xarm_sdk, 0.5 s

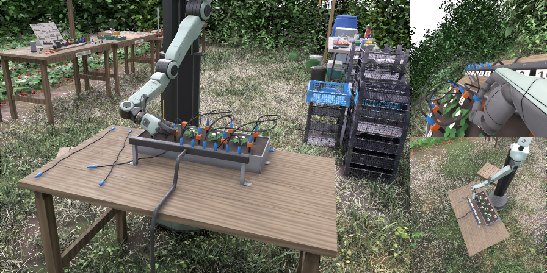R 519 -376 891, 32 87 -38, 94 -34 1, 2, tips 26 40 128, 25 70 131, 8 54 76, -13 51 68. Base. Camera 1913 -1121 1507, -78 51 -38, 54 84 3
arm.set_servo_cartesian([518.9, -376.5, 891.1, 177.9, -67.9, 71.8])
arm.set_gripper_position(16)
arm.move_thumb(26.0, 40.4, 127.7)
arm.move_index(24.7, 69.7, 131.5)
arm.move_middle(8.3, 53.7, 76.2)
arm.move_ring(-13.4, 51.5, 67.7)
base.move(0.0, 0.0, 0.0)

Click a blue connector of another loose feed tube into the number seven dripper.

arm.set_servo_cartesian([518.1, -377.3, 890.9, 178.0, -68.1, 71.6])
arm.set_gripper_position(94)
arm.move_thumb(22.9, 33.2, 128.6)
arm.move_index(22.9, 78.4, 130.2)
arm.move_middle(8.3, 52.0, 88.9)
arm.move_ring(-13.3, 48.0, 79.3)
